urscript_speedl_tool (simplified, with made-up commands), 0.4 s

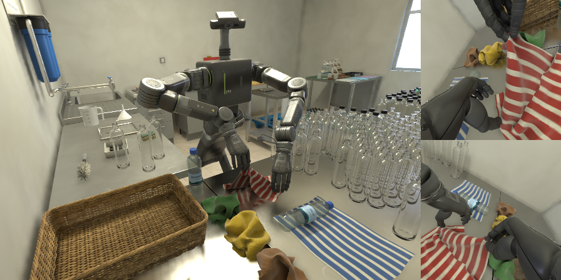R 120 456 814, 15 99 1, 35 -5 -93, 0, tips 17 46 122, 21 58 126, 4 53 125, -12 49 121, -27 51 109. L 257 549 809, -1 100 -2, 35 2 94, 55, tips 15 -12 125, 21 -82 126, 4 -82 126, -13 -82 122, -28 -85 109. Base. Camera 604, -2 38 93, 100 4 0

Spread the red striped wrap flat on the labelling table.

right: speedl(in_tool([0.000, 0.000, 0.000, 0.00, 0.00, 0.00]), a=5)
right: rq_move(255)
right: set_thumb([0.000, 0.000, 0.000])
right: set_index([0.000, 0.000, 0.000])
right: set_middle([0.000, 0.000, 0.000])
right: set_ring([0.000, 0.000, 0.000])
right: set_little([0.000, 0.000, 0.000])
left: speedl(in_tool([0.000, 0.003, 0.068, 0.01, 0.00, 0.01]), a=5)
left: rq_move(96)
left: set_thumb([0.000, 0.000, 0.000])
left: set_index([0.000, 0.000, 0.000])
left: set_middle([0.000, 0.000, 0.000])
left: set_ring([0.000, 0.000, 0.000])
left: set_little([-0.002, -0.001, -0.001])
set_base([0.000, 0.000, 0.000])
